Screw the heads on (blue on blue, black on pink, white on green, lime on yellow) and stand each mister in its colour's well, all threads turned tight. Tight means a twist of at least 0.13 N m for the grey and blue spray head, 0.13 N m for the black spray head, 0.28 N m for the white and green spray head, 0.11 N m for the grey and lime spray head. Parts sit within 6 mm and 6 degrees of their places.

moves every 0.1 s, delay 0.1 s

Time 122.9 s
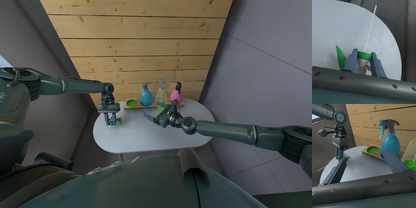C547 R503608344431521569571499571093e606570279 L437631339501588452400502503031e401544312

R553518492500527501500 L506444504511507495500e477474479
R546516492500523501500 L507442504513508495500e477476476
R533511495501517500500 L507443505514508494500e480483477
R520507497500511500500 L507443504513508493500e482487477
R509502499500505500500 L507442505513508493500
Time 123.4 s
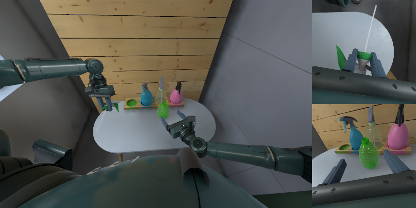C547 R525615341462520590592500539093e612577268 L441599342506597476402510519031e389532299

L508442505514508493500
L509441505514509493500
R500499500 L509443505514509492500
L511444506514509492500
L515448506514509492500
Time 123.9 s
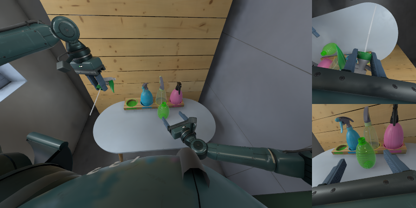C547 R526615341463520590592500538093e612578268 L446567344517598501409516539031e385529291

L526458508514509491500e503487501
L536471510514509491500e506488506
L547483512514509491500e510490512
L555493513514509490500e514492517
L561496514514510490500e516493520
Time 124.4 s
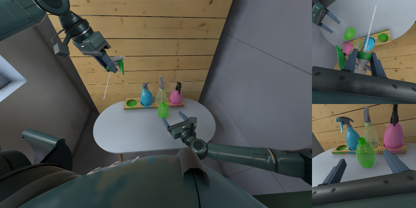C547 R525615341463520590592500538093e612578268 L467553350535591522420517558031e389523296

L562498514514510490500e519491521
L563499514514510489500
L560500514514510489500
L555507513514511489500
L549516511514511489500
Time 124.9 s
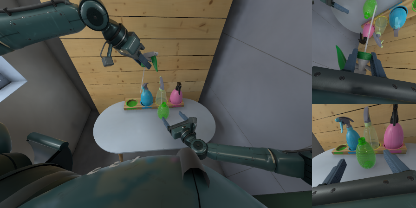C547 R525616341463520590592500538093e612578268 L500553357557575534437512577031e401521308

L540529509514511489500
L531539507513511489500e506521510
L523543504512510490500
L516539502510508492500
L511531501507506494500
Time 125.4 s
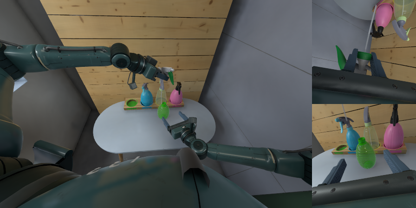C547 R525616341463520590592500538093e612578268 L517572360576554536455503589031e405533314

L506520501505504496500
L503510501
L500503501
hold
hold
R498506505499500500500 L500504501
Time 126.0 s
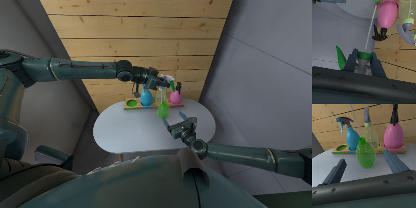C547 R525616341463520590592500538093e612578268 L519577361579550536459500591031e406536315

R495512512498500499500 L500508502
R490520520496500498500e483503515 L500513502
R487526526494500498500e477503519 L500517501
R486526530495500498500e474504519 L500522501
R487521530496500498500e473505517 L500526501
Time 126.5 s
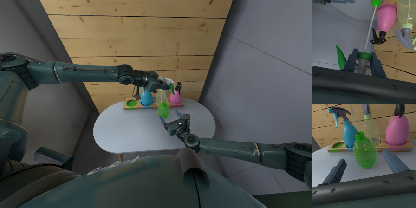C547 R521625351463527589592500538093e602580275 L519584361579550536459500591031e407541316

R488515529e475504515 L499532502
R490510524e479504511 L499535502
R493506517e485503507 L499535501
R496504509500501500494e491502504 L499532500
L500524500
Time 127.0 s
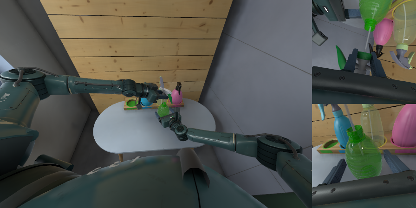C547 R515632364464530588592500538092e592582281 L519601362579550536459500591031e409552316

R500500501500500500494 L500515501
R500499500 L500507500
R500500500500500500494
hold
R500501500500500500494
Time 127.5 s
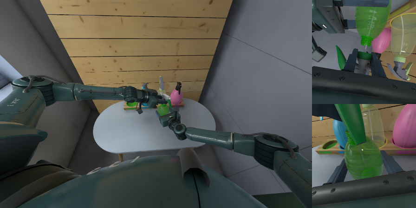C547 R515632364464530588593500538075e592582281 L519607362579550536459500591031e409555316

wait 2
R500500500500500500494
hold
R500500500500500500494
hold
R500500500500500500504
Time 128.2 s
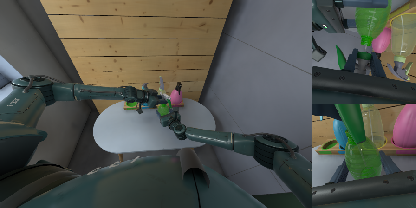C547 R515632364464529589593500538070e592582281 L519607362579550536459500591031e409555316

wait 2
L501501500
L502502500
L503503500
L502504500
L501504500
L500505500
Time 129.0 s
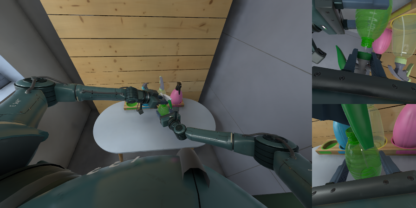C547 R515632364464529589593500538070e592582281 L520609362579550536459500591031e410556316

R500500500500500500504 L500506500
L500506500
L500505500
L500505500
L500505500
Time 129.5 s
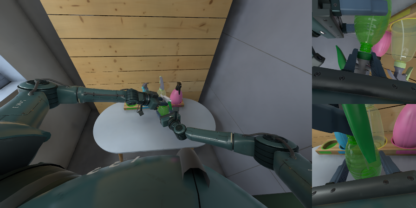C547 R515632364464529589593500538070e592582281 L520612363579550536459500591031e411558316

L500507500
L500500500
hold
L500500500
hold
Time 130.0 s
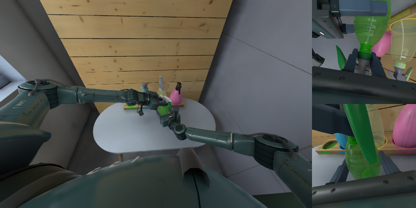C547 R515632364464529588593500538069e592582281 L520612363579550536459500591031e411558316

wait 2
L500501500
L500502500
L500503500
hold
L500504500
hold
L499504500
L499504500499500501500
L500503500
L500503501
L501503500
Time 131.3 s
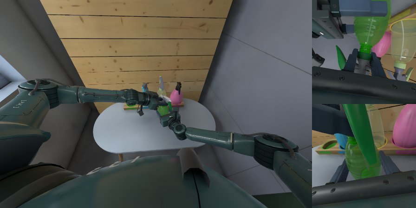C547 R515632364464529588593500538069e592582281 L520612363579550536459500591031e411558316

L501504499
L500503498
L499503498
hold
L499504498
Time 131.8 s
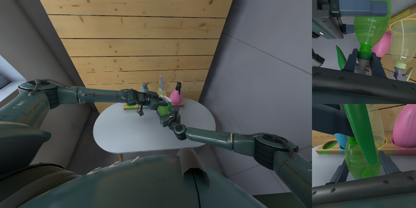C547 R515632364464529589593499538069e592582281 L520612363579550536459500591031e411558316

L498504498
L498504499
L498504501
hold
L499504501
L499504502
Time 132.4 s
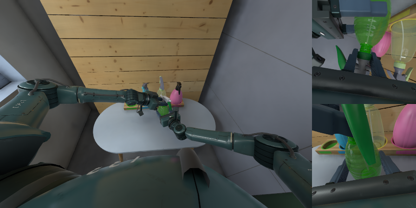C547 R515632364464530588593499538069e592582281 L519612363579550535459500591031e411558316

L500504502
L501504502
L501503502
L501503501
L501503499
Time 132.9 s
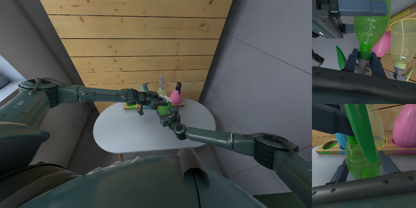C547 R515632364464529588593500538069e592582281 L520612363579550535459500591031e411557316

L502503499
L501503498
L501503497
L500503497
L499503497
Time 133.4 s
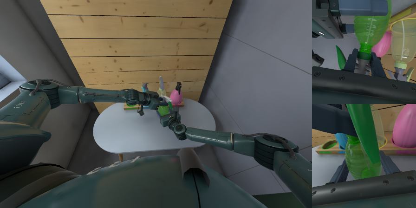C547 R515632364464529589593500538069e592582281 L520612363579550536459500591031e411559316

L499504496
L499504496
L498504496
L498504497
L498504498
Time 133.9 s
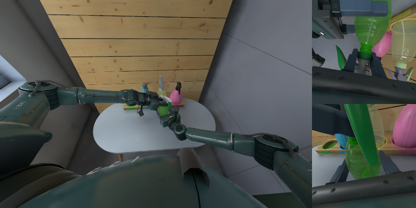C547 R515632364464529589593499538069e592582281 L520612362579550536459500591031e410559315

L498504499
L498504500
hold
L500500500
L500502499
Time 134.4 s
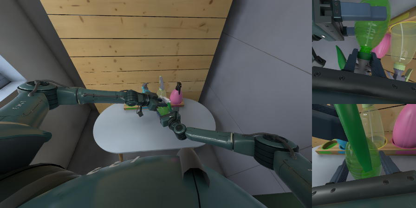C547 R515631364464529589593500538069e592582281 L519613362579550535459500591031e410559315

L500503500
L500503500
L501503499
L500503499500500500500
L500504499
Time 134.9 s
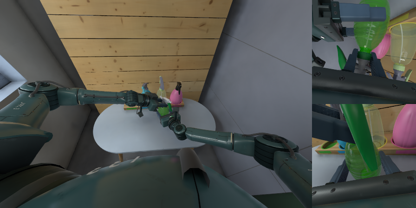C547 R515632364464529589593500538069e592582281 L519613362579550536459500591031e410560315

hold
hold
L499504500500500501500
hold
hold
R500500500 L500500500500500500500
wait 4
L500500500500500500519
hold
hold
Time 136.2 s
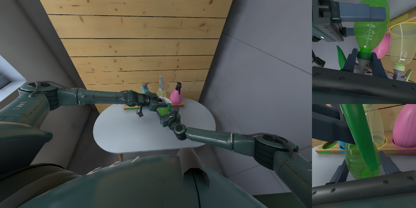C547 R515632364464529589593500538069e592582281 L519613362578551536458500591042e410560315

hold
hold
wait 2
L497500499
L493499497
L486496494499499500500
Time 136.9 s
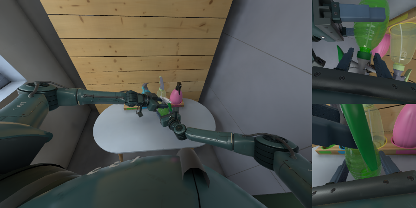C547 R515632364464529589593500538069e592582281 L518613361579550536459500591050e409559314

L481491492497497501500
L480485492493493502500
L481482493488488502500
L486480496483481504500
L493481499478476505500
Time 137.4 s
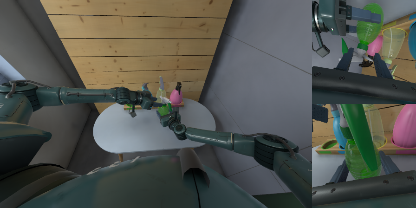C547 R515632364464529589593500538069e592582281 L508605358569560540442513580050e401555309

L498481500475473505500
L499482500475471505500e520486518
L500484500475470506500
L502486502475469507500
L506491503476470507500
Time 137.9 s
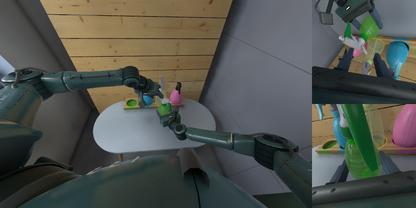C547 R515632364464529589593500538069e592582281 L507595358540584536409532525050e412549319

L510494504477469508500
L513498504478469510500
L516500505478470511500
L515503505481474510500
L513503504485478509500e543493507
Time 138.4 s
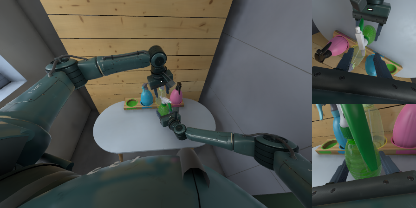C547 R515632364464529589593500538069e592582281 L515594360509599511409512461050e439545328

L509502503490484507500
L505502502494490505500
L502502501
L501501501499499501500
hold
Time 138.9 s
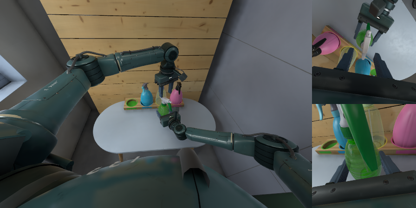C547 R515632364464529589593500538069e592582281 L517595361500600500417500445050e449544329

hold
L499504499501498500496
L498510498500496500500
L497516499500496500500
L498519500500497500500
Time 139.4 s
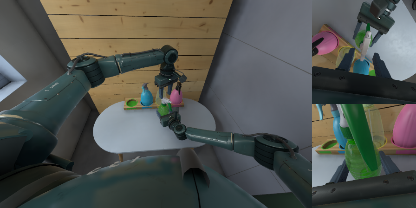C547 R515632364464529589593500538069e592582281 L517599361500600500419500441046e448546329

L500517499
L500512499500500500460
L500506500501500500460
L500502500500500500463
L500500500
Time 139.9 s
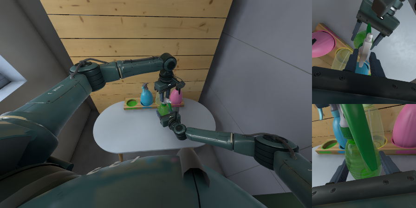C547 R515632364464529589593500538069e592582281 L517605360500600500420500440019e448549329

hold
hold
L500500500500504500500
L500500500500524499500
L500500500500545499500
